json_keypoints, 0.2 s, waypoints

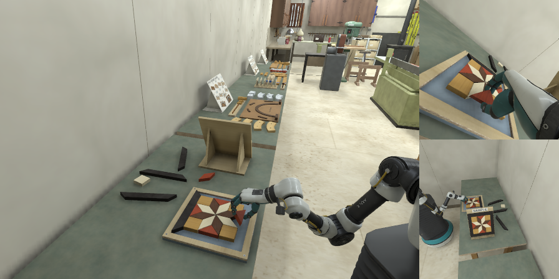R 526 -355 66, 31 -18 -93, 81 -47 36, 29, tips 15 25 124, 24 69 125, 6 69 125, -10 43 56, -22 42 51. Base. Camera 812 349 745, -20 -88 -43, -98 21 1
{"arm": {"points": [489.2, -333.8, 178.5, 506.3, -344.0, 57.7, 545.9, -366.9, 75.1], "thumb": [15.3, 24.9, 124.1], "index": [23.8, 68.8, 125.1], "middle": [6.3, 68.9, 124.9], "ring": [-10.0, 42.9, 55.8], "little": [-21.8, 41.6, 50.8]}, "base": [0.0, 0.0, 0.000]}

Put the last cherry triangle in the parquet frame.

{"arm": {"points": [492.4, -335.7, 154.1, 515.6, -349.8, 35.9, 543.9, -365.8, 48.5], "thumb": [16.2, 37.1, 121.4], "index": [22.7, 61.7, 123.3], "middle": [6.3, 63.3, 123.1], "ring": [-10.1, 43.2, 55.7], "little": [-21.2, 41.2, 51.2]}}
